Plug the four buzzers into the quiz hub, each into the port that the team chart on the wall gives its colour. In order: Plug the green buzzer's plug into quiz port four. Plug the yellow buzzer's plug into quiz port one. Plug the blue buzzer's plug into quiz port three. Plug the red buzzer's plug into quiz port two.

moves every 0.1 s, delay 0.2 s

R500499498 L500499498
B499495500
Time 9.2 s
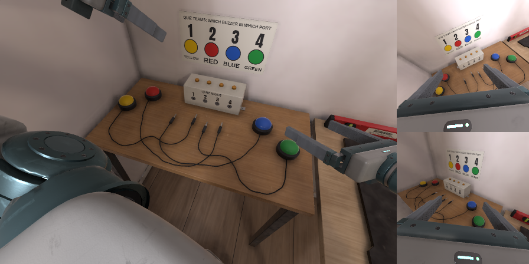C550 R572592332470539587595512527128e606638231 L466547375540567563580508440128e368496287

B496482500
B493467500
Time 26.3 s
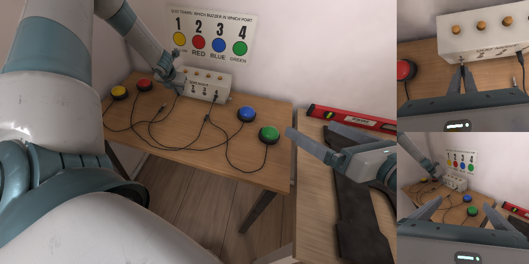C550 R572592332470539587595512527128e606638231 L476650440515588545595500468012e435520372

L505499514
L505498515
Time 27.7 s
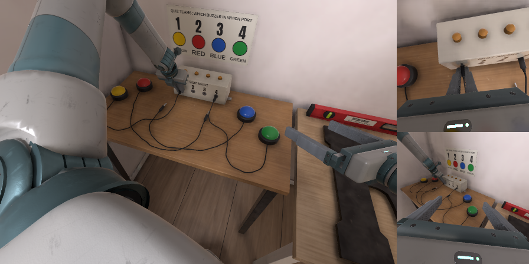C550 R572592331470539587595512527128e606638231 L478649445515588545595500468012e443519373

hold
hold
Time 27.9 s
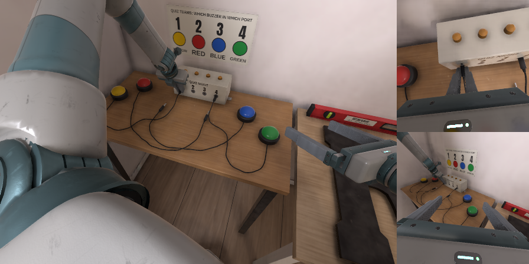C550 R572592331470539587595512527128e606638231 L478649445515588546595500468012e442519373

L499499498
L499496496
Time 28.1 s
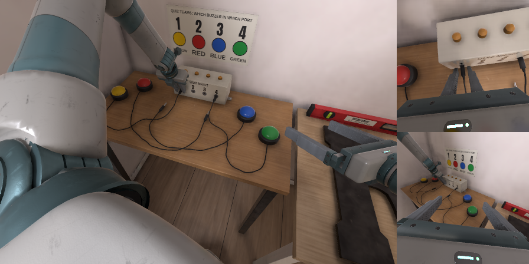C550 R572592331470539587595512527128e606638231 L478649445515588545595500468028e442519373

L498490493
L495482488
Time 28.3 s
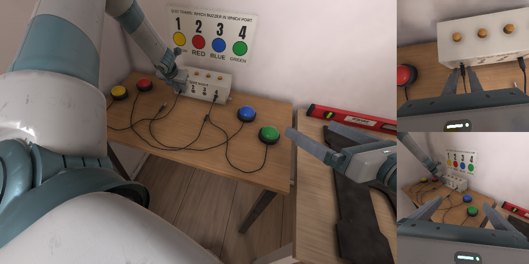C550 R572592331470539587595512527128e606638231 L478649444515588545595500468028e442519373

L491477482500501500500
L484480475
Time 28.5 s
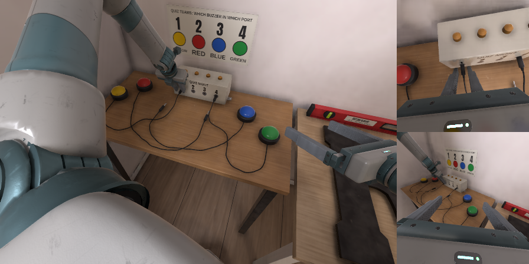C550 R572592331470539587595512527128e606638231 L477648443515588545595500468028e441518372

L475489470500502500500
L468499465499503500500
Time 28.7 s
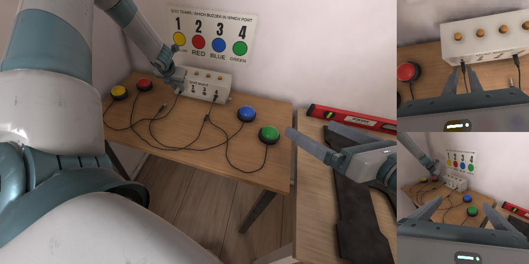C550 R572592331470539587595512527128e606638231 L475643440515588545595500468028e438514371

L462505461499504500500e440509482
L462506460499504500500e441511480
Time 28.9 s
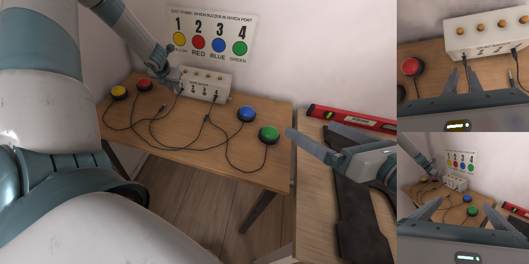C550 R572592332470539587595512527128e606638231 L471642435516588545594500467028e430512368

L464506461500504500500e445511478
L470505467500503500500e460508481
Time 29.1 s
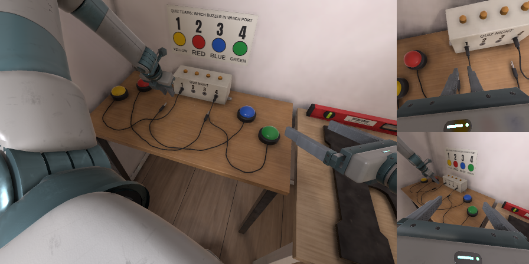C550 R572592332470539587595512527128e606638231 L464643428517588544593500464028e420513365

L478505474e473506486
L486503483500501501500e486503492
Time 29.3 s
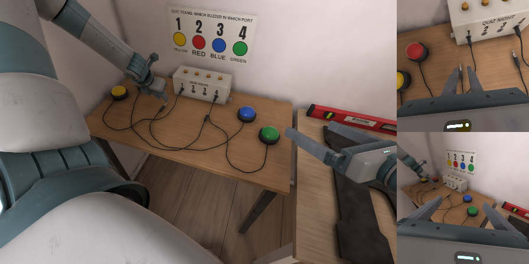C550 R572592332470539587595512527128e606638231 L458644421519588544592500462028e409516360

Le494501497
hold
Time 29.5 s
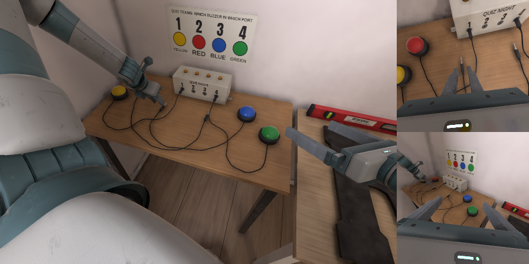C550 R572592332470539587595512527128e606638231 L454645417519588544592500461028e402517357

hold
hold
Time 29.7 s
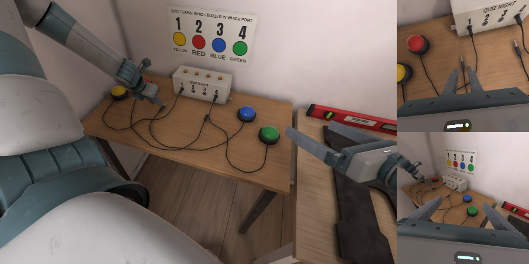C550 R572592332470539587595512527128e606638231 L453646416519588544592500460028e400517356

L501503501
L502509504
L503518508
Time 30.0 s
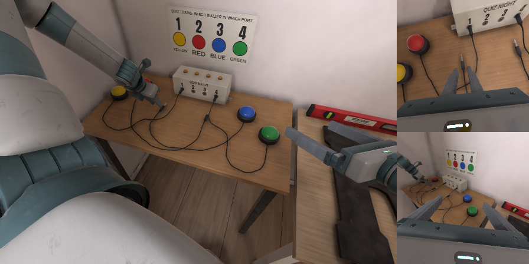C550 R572592332470539587595512527128e606638231 L453646416519588544592500460028e400517356

L505523511500499500500
L505523511
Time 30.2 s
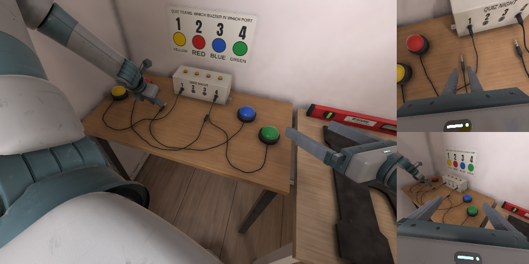C550 R572592332470539587595512527128e606638231 L453647417518588544592500461028e400519357

L504519509
L503514506
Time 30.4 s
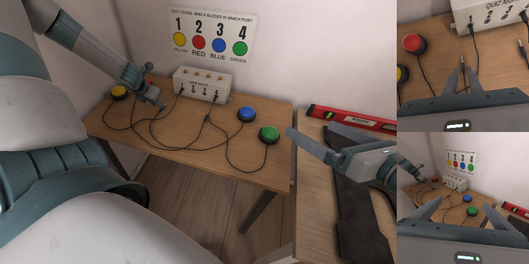C550 R572592332470539587595512527128e606638231 L454652419518588543592500461028e402523359

L502510504
hold
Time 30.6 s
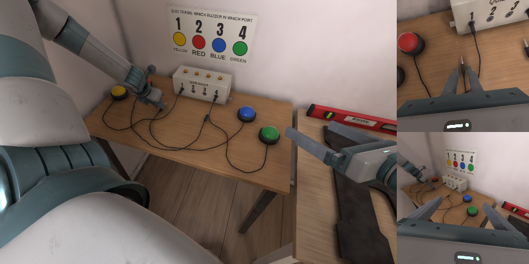C550 R572592332470539587595512527128e606638231 L455656421518588543592501461028e403527361

L501501500
hold
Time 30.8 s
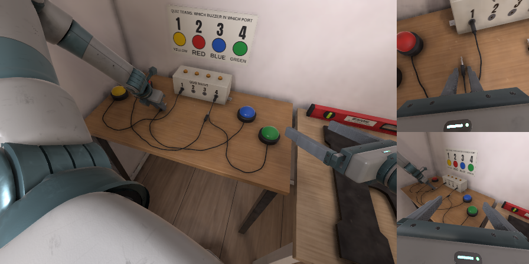C550 R572592332470539587595512527128e606638231 L455658422518588544592500461028e403529362

hold
hold
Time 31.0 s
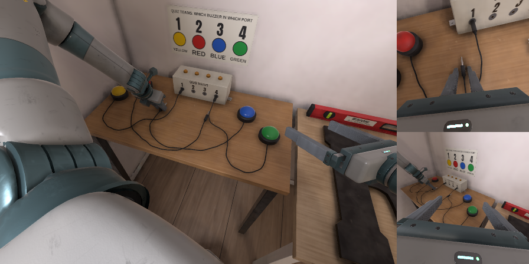C550 R572592332470539587595512527128e606638231 L455659422518588544592500461028e403530362

L500498499500500500472
hold
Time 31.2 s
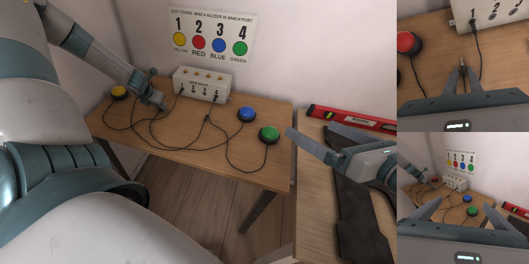C550 R572592332470539587595512527128e606638231 L455659422518588544592500461028e403530362

hold
hold
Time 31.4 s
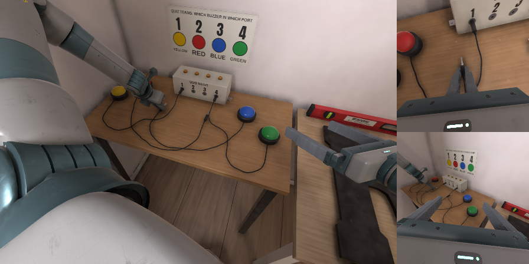C550 R572592332470539587595512527128e606638231 L455659422518588544592500461013e403530362

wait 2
L503490498
L506481498
L514469497
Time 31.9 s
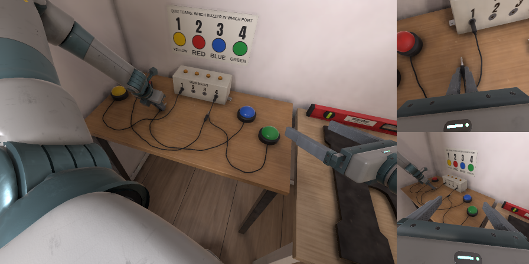C550 R572592332470539587595512527128e606638231 L455659422518588544592500461013e404530362

L522464496e519469501
L535469495500499500500
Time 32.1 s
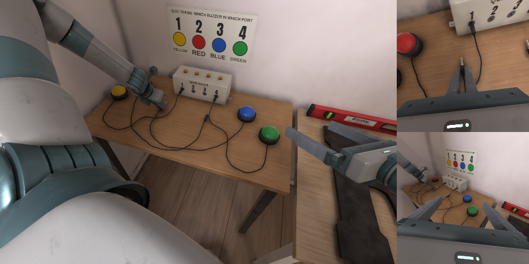C550 R572592332470539587595512527128e606638231 L456656422518588544592500461013e404527362

L546480494500498500500
L556491493500497500500
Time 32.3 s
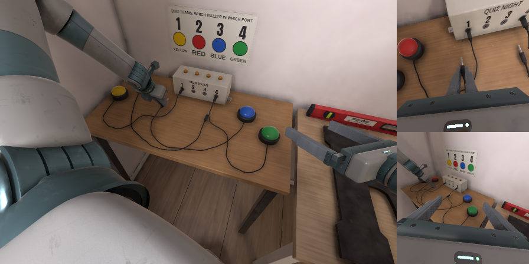C550 R572592332470539587595512527128e606638231 L460650422518588544592500461013e407522362

L561496493500497500500
L563499492500497499500
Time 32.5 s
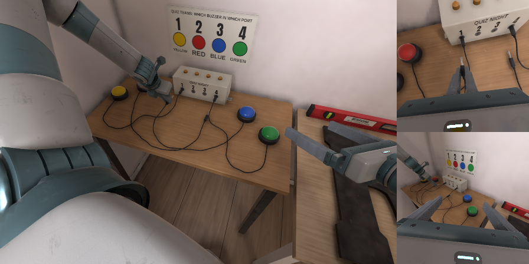C550 R572592332470539587595512527128e606638231 L467646421518588544593500463013e412519364

L562499492500497499500
L554502497
